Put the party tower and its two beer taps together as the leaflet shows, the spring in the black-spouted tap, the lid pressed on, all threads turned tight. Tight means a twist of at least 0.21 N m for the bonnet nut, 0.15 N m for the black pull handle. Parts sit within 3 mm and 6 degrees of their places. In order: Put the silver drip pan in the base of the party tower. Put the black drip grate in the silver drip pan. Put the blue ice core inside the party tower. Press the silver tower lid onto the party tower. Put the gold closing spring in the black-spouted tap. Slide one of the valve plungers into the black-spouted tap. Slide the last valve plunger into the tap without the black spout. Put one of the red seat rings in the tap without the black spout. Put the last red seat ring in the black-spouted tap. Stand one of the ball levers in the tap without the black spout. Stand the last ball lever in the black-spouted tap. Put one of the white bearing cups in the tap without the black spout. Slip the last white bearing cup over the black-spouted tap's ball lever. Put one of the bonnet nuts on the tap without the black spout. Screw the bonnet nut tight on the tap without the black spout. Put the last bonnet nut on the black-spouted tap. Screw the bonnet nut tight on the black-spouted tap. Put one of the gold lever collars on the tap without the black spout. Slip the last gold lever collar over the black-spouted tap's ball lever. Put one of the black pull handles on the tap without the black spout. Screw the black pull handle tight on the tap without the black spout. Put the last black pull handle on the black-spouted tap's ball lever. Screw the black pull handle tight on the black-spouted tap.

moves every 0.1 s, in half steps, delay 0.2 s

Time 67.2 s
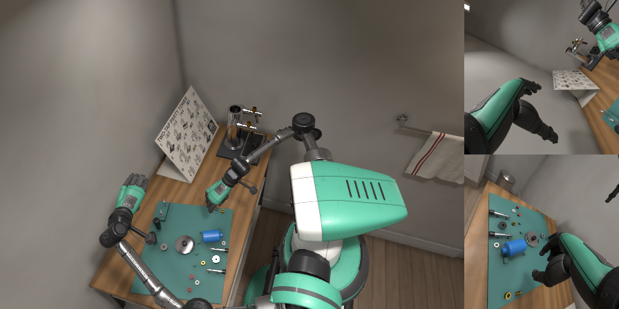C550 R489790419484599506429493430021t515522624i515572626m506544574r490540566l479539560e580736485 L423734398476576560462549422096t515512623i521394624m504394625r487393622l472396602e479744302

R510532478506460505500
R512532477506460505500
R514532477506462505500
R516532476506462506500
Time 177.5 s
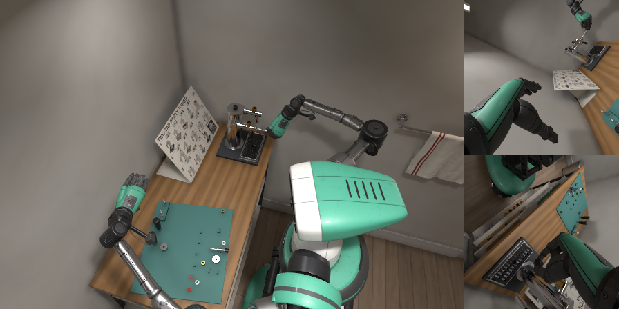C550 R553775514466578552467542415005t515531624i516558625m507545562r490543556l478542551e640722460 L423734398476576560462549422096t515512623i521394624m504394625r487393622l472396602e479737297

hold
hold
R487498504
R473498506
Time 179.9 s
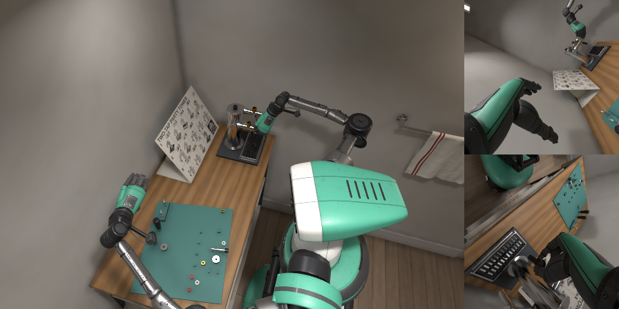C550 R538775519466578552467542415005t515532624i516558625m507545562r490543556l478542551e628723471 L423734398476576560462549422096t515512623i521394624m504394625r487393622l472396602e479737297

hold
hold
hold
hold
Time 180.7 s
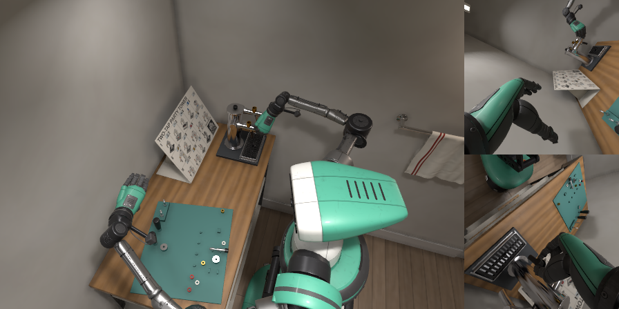C550 R538775519466578552467542415005t515532624i516558625m507545562r490543556l478542551e628723471 L423734398476576560462549422096t515512623i521394624m504394625r487393622l472396602e479737297

hold
hold
hold
hold
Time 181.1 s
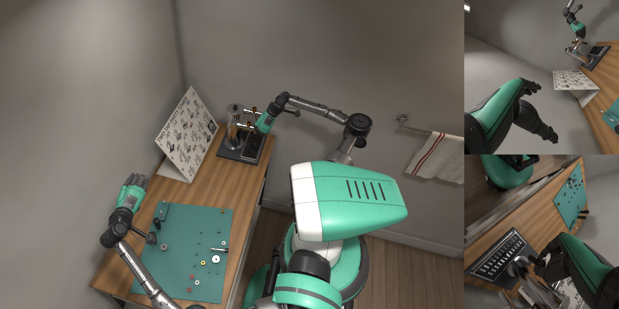C550 R538775519466578552467542415005t515532624i516558625m507545562r490543556l478542551e628723471 L423734398476576560462549422096t515512623i521394624m504394625r487393622l472396602e479737297

hold
hold
hold
hold
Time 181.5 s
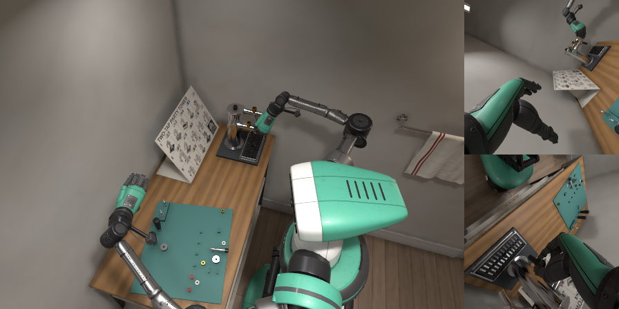C550 R538775519466578552467542415005t515532624i516558625m507545562r490543556l478542551e628723471 L423734398476576560462549422096t515512623i521394624m504394625r487393622l472396602e479737297

hold
hold
hold
hold
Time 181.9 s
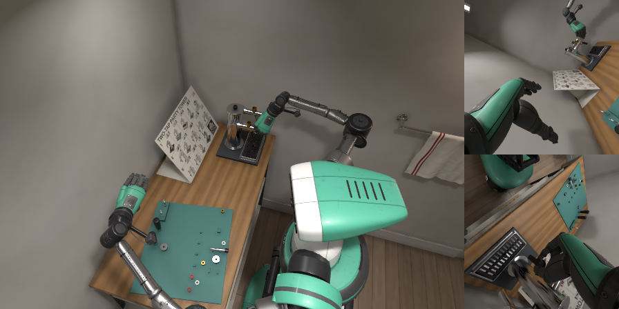C550 R538775519466578552467542415005t515532624i516558625m507545562r490543556l478542551e628723471 L423734398476576560462549422096t515512623i521394624m504394625r487393622l472396602e479737297

hold
hold
hold
hold
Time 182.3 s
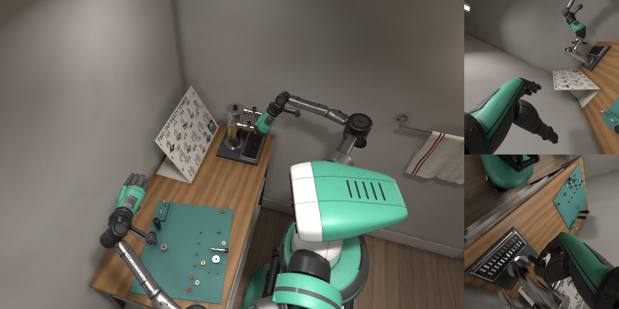C550 R538775519466578552467542415005t515532624i516558625m507545562r490543556l478542551e628723471 L423734398476576560462549422096t515512623i521394624m504394625r487393622l472396602e479737297

hold
hold
hold
hold
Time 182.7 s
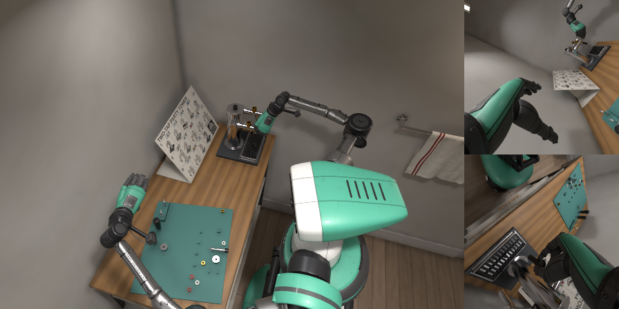C550 R538775519466578552467542415005t515532624i516558625m507545562r490543556l478542551e628723471 L423734398476576560462549422096t515512623i521394624m504394625r487393622l472396602e479737297

hold
hold
hold
hold
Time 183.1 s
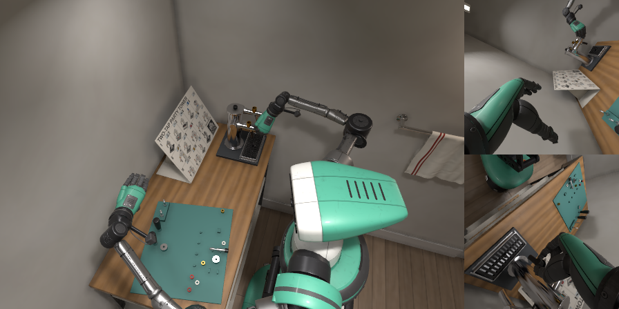C550 R538775519466578552467542415005t515532624i516558625m507545562r490543556l478542551e628723471 L423734398476576560462549422096t515512623i521394624m504394625r487393622l472396602e479737297

hold
hold
hold
hold
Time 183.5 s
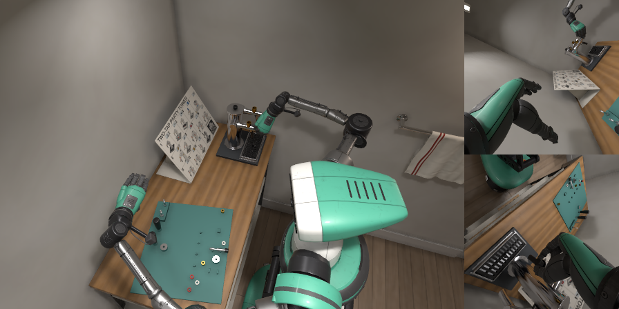C550 R538775519466578552467542415005t515532624i516558625m507545562r490543556l478542551e628723471 L423734398476576560462549422096t515512623i521394624m504394625r487393622l472396602e479737297

hold
hold
hold
R500500500
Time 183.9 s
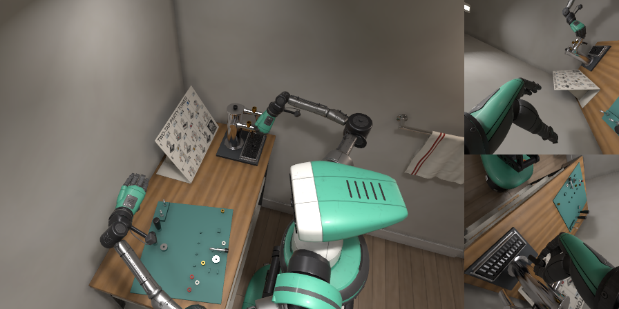C550 R538775519466578552467542415005t515532624i516558625m507545562r490543556l478542551e628723471 L423734398476576560462549422096t515512623i521394624m504394625r487393622l472396602e479737297

hold
hold
hold
hold
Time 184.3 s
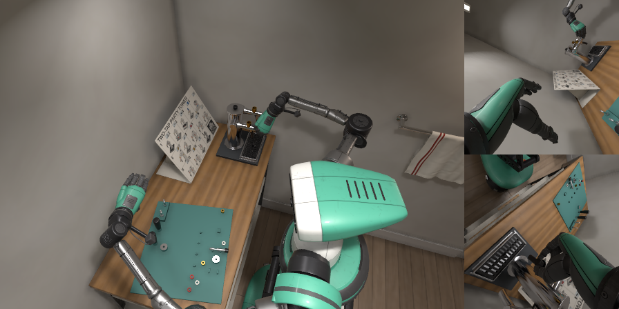C550 R538775518466578552467542415005t515532624i516558625m507545562r490543556l478542551e629723471 L423734398476576560462549422096t515512623i521394624m504394625r487393622l472396602e479737297

hold
hold
hold
Rt502513496i502489497
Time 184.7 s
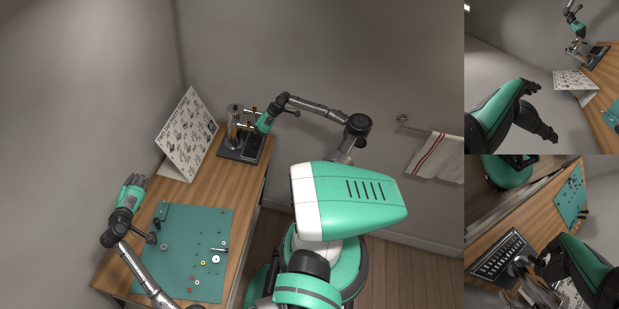C550 R538775518466578552467542415005t515532624i516558625m507545562r490543556l478542551e629723471 L423734398476576560462549422096t515512623i521394624m504394625r487393622l472396602e479737297

Rt501505499i501496499
Rt500499500i500501500
R500500500
Rt500498500i499502500
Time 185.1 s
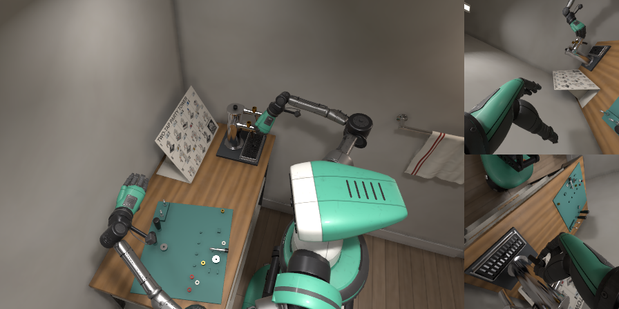C550 R538775518466578552467542415006t515531624i516559626m507545562r490543556l478542551e629723471 L423734398476576560462549422096t515512623i521394624m504394625r487393622l472396602e479737297

Rt500498500i499502500
Rt500495500i499506500m500500501r500500501l500500501
Rt500493500i499511499m500499505r500498504l501498503
Rt500496500i499512499m500497506r500497505l501497504
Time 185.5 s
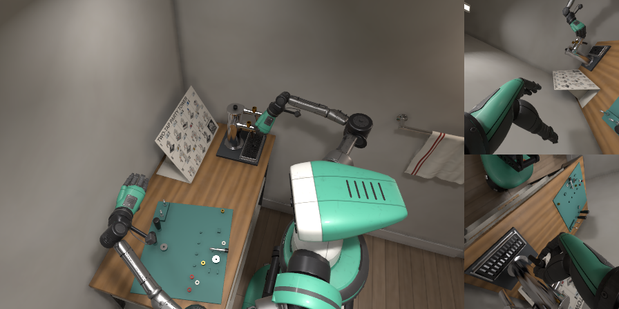C550 R538775518466578552467542415009t515529624i515561626m507545562r490543556l478542551e629723471 L423734398476576560462549422096t515512623i521394624m504394625r487393622l472396602e479737297

Rt500499500i500505500m499499507r500498506l500499504
R502498499m499500506l500499502
R515494495i500498500m499501505l500500502
R530488489i500498500m500500502r500500502
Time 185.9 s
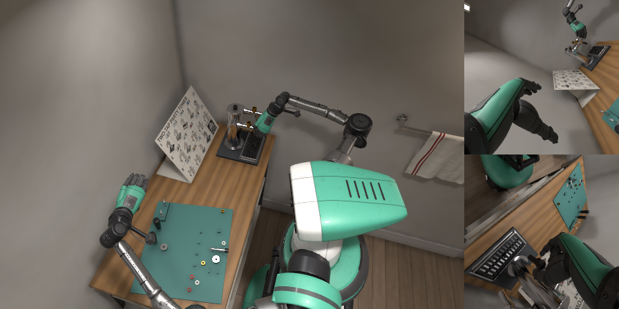C550 R537775519466578552467542415018t515524624i515571625m506543569r490540562l478540555e629723471 L423734398476576560462549422096t515512623i521394624m504394625r487393622l472396602e479737297

R530474474498498501500m500500502r500500502l500500502
R517460455r500500502
R493472429494498500500r500500502l500500502
R470494409491496499500m500501501
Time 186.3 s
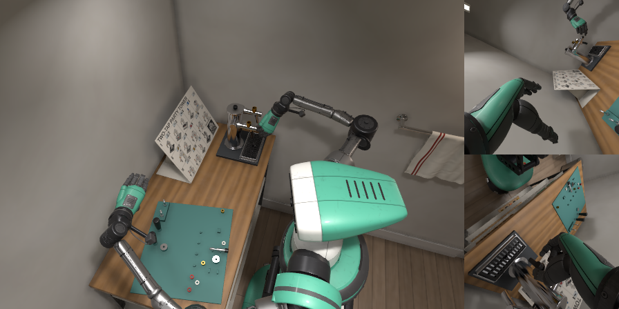C550 R542771515465578551467541415017t515524624i515570625m506543573r490540564l478539557e633722468 L423734398476576560462549422096t515512623i521394624m504394625r487393622l472396602e479737297

R457514400489494499500l501500501
R453524402490494501500
R453532403490494501500
R454536405490494501500
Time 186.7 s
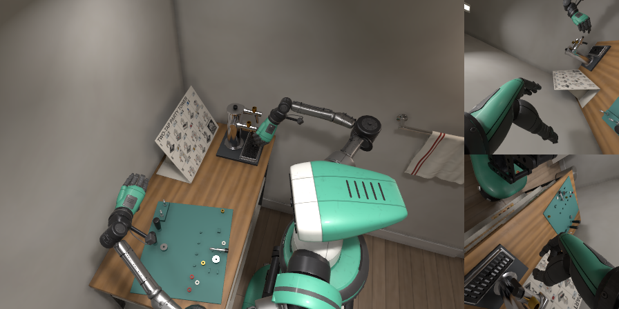C550 R536771496464581546470537412017t515524624i515570625m506543574r490540566l479539559e634721466 L423734398476576560462549422096t515512623i521394624m504394625r487393622l472396602e479737297

R451540408490494501500
R449544411490496501500
R448550413487496500500
R449552415488494502500
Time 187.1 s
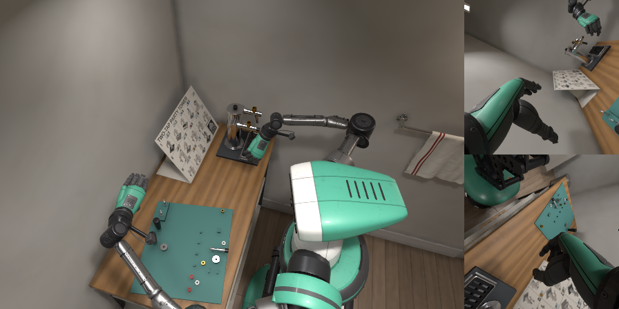C550 R526778477462584539473531409017t515524624i515570625m506544574r490540566l479539559e630721469 L423734398476576560462549422096t515512623i521394624m504394625r487393622l472396602e479737297

R449556417490494501500
R450558419490494501500
R450558419490494501500
R452558419490494501500
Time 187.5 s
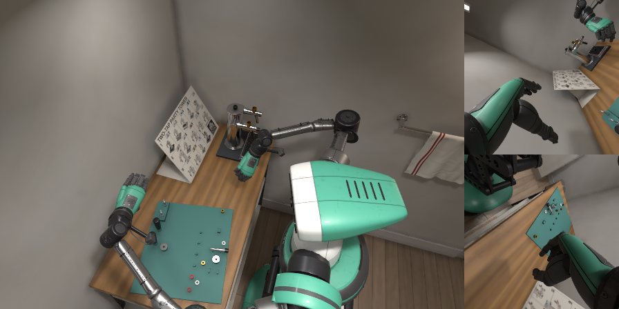C550 R517788462461586532476524406017t515524624i515570625m506544574r490540566l479539559e619724477 L423734398476576560462549422096t515512623i521394624m504394625r487393622l472396602e479737297

R455556415490494501500
R460554410490494501500
R465550406490496501500
R470544403490496503500
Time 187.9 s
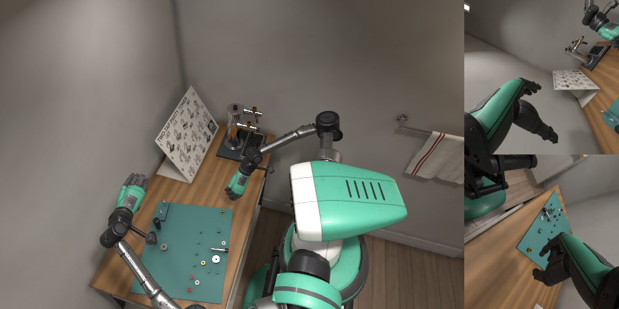C550 R506802442460589523480517403017t515524624i515570625m506544574r490540566l479539559e604731483 L423734398476576560462549422096t515512623i521394624m504394625r487393622l472396602e479737297

R476538401490494503500e427544500
R483534396490494501500e427542495
R490526394490494501500e430542490
R501520389490496501500
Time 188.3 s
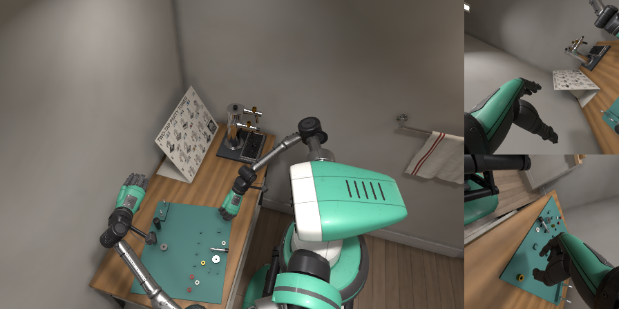C550 R500810424459590517483511402017t515524624i515570625m506544574r490540566l479539559e588742485 L423734398476576560462549422096t515512623i521394624m504394625r487393622l472396602e479737297

R509510393490496501500
R514502402490496501500
R515498426494496500500
R514496452496496501500
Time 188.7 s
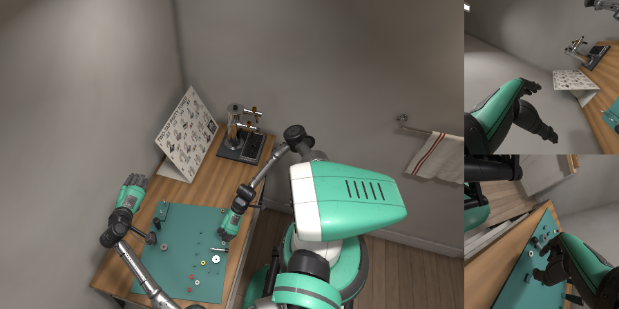C550 R499815399458591509486503401017t515524624i515570625m506544574r490540566l479539559e575751482 L423734398476576560462549422096t515512623i521394624m504394625r487393622l472396602e479737297

R507496475
R505498488498500501500
hold
hold
